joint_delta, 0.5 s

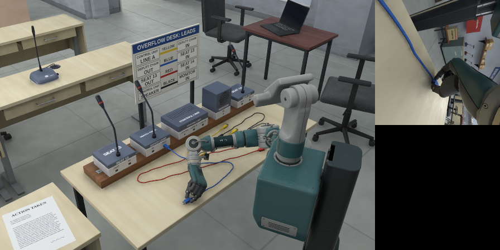R joints 33 55 -47 94 -69 84 34, 426 -160 16, 27 56 -79, -91 42 -1, 5, tips 15 31 124, 16 60 126, 6 43 74, -10 40 66, -21 39 59. Torso joints 651. Base. Camera -28 891 1128, 34 -77 -55, -91 -41 0

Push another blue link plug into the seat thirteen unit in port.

R545539542564538468646495t502526490i505475488m500500496r500500496l501501496 B500500500
